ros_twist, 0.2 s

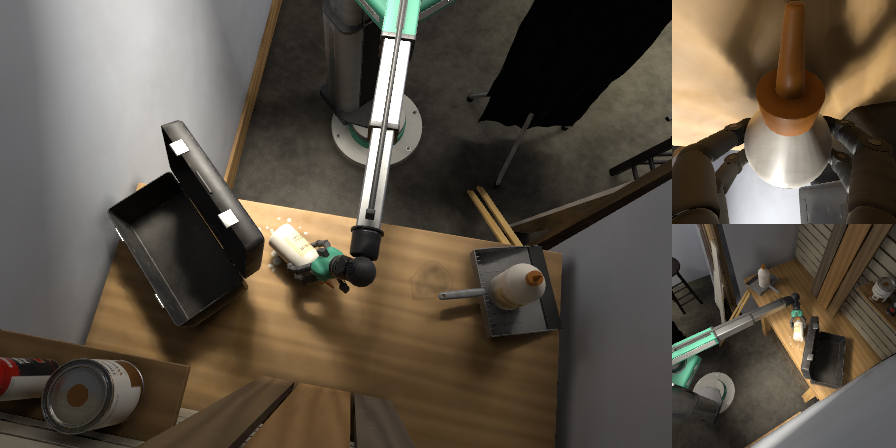R 609 -769 55, -58 -32 -75, 20 -95 25, 69, tips 18 -39 146, 18 46 147, -18 48 147, -18 -41 147. Camera 910 -851 1336, -25 16 -95, 57 82 -2

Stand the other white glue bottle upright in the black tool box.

twist: {linear: {x: 0.054, y: 0.047, z: 0.003}, angular: {x: 0.00, y: 0.00, z: 0.00}}
gripper: {position: 0.055}
thumb: {thumb_x: 0.000, thumb_y: 0.000, thumb_z: 0.000}
index: {index_x: 0.000, index_y: 0.000, index_z: 0.000}
middle: {middle_x: 0.000, middle_y: 0.000, middle_z: 0.000}
ring: {ring_x: 0.000, ring_y: 0.000, ring_z: 0.000}
